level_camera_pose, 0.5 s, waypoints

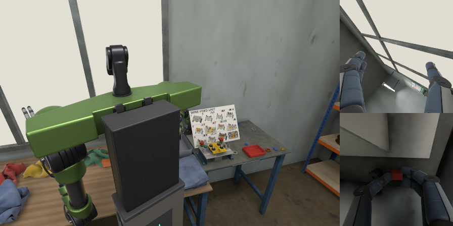R 185 896 1416, 16 99 6, -91 17 -37, 19, tips 0 -18 145, 12 18 146, -12 18 146. L -739 448 842, -58 -62 53, -46 79 41, 126, tips 0 75 145, 12 -74 147, -12 -74 147. Base. Camera 924, 0 45 89, 100 1 0
R546724604516599506409517463019t500500500i500500500m500500500 L315612461442438553454579541126t500500500i500500500m500500500 B500500500

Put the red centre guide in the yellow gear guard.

R531707601515594531407524473004t500509497i500492498m500491497
